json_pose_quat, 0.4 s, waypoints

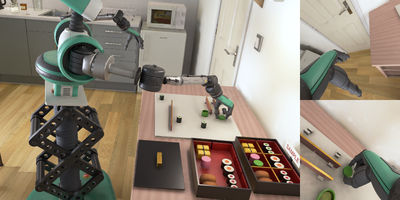R 721 -294 26, 0 0 -100, 97 -25 0, 19, tips 15 22 125, 15 69 126, 6 43 74, -10 41 66, -22 39 60. L 423 339 211, 0 0 -100, -98 -18 0, 96, tips 15 12 123, 21 -106 124, 4 -106 125, -13 -107 122, -28 -104 102. Base. Camera -73 -1354 689, 32 85 -43, 95 -32 7
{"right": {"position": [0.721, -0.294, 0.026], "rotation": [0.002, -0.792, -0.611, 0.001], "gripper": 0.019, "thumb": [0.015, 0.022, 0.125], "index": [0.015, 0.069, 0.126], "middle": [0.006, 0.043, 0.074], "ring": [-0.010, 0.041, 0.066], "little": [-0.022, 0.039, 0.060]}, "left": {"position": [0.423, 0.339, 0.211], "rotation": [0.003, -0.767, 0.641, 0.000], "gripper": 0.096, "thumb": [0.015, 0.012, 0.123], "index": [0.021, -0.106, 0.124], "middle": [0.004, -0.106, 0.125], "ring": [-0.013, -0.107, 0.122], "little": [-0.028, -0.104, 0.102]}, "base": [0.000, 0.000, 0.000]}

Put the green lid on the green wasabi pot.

{"right": {"position": [0.721, -0.293, 0.034], "gripper": 0.003, "thumb": [0.016, 0.032, 0.123], "index": [0.016, 0.059, 0.123], "middle": [0.006, 0.044, 0.070], "ring": [-0.010, 0.041, 0.061], "little": [-0.021, 0.040, 0.056]}, "left": {"position": [0.423, 0.338, 0.211]}}
